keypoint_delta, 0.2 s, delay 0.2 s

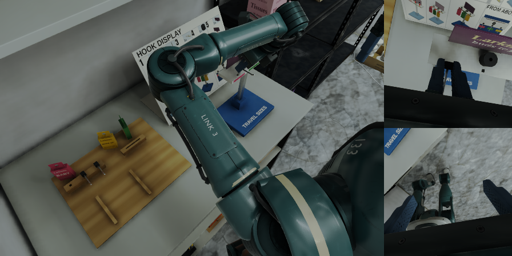R 467 380 500, 0 100 0, 96 0 28, 110. L 141 477 569, -33 88 34, 72 1 69, 13. Base. Camera 756, -2 81 58, 100 2 0

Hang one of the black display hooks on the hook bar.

L496507503491501491509501508 B500500500
